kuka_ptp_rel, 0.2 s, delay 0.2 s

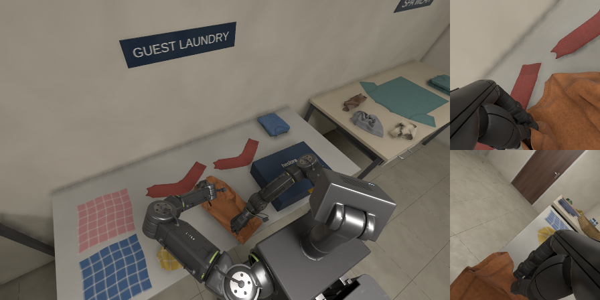R joints 67 31 -115 112 68 -20 -18, 294 40 60, -3 18 -98, -17 97 18, 0, tips 13 31 105, 18 43 106, 3 43 107, -11 38 102, -23 40 91. L joints 91 29 -125 101 37 -49 97, 543 90 113, 0 -3 -100, -99 11 0, 0, tips 9 -40 103, 18 -41 105, 2 -43 107, -11 -38 103, -24 -40 92. Torso joints 810. Base. Camera 49 302 1116, 54 -34 -77, -48 -88 5

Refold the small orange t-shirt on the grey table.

R: PTP_REL {A1 -1.88, A2 2.11, A3 1.01, A4 -1.38, A5 15.36, A6 0.77, A7 -17.77}
L: PTP_REL {A1 -1.82, A2 -5.84, A3 0.32, A4 -5.25, A5 2.23, A6 -3.95, A7 0.13}
